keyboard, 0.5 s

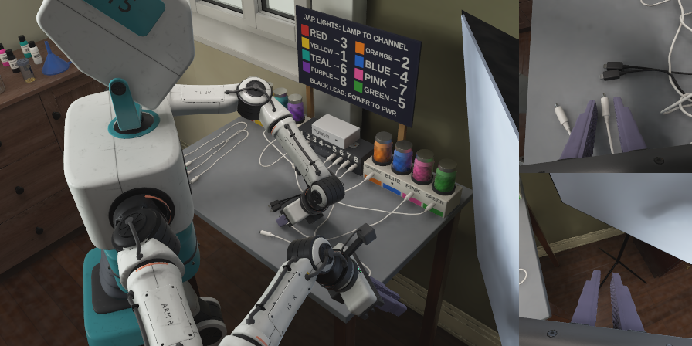R 187 848 632, 62 76 17, 27 0 -96, 17. L -14 1004 1046, -40 77 49, 78 1 62, 26. Base. Camera 1801, -5 62 78, 100 9 0

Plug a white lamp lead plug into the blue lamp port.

L> x26
